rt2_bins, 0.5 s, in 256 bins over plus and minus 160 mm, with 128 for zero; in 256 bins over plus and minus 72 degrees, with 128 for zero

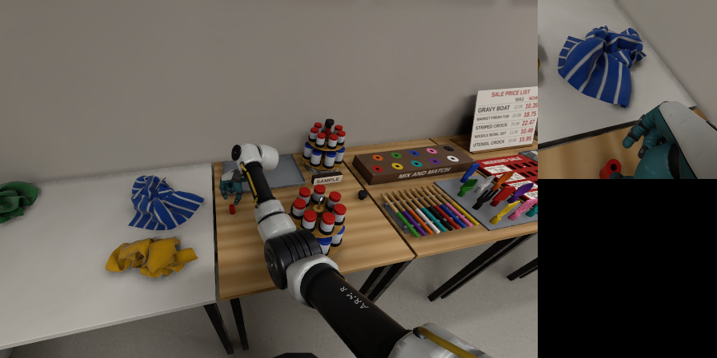R 656 -54 73, -13 15 -98, 75 66 0, 18, tips 15 24 125, 16 70 125, 6 44 74, -10 41 66, -22 39 60. Base. Head -16 38. Camera 104 -26 644, 72 -22 -66, -28 -96 2

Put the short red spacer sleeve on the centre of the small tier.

0 128 128 100 128 128 128 206 128 128 128 128 128 128 128 128 128 128 128 128 128 128 128 128 128 128 128 128
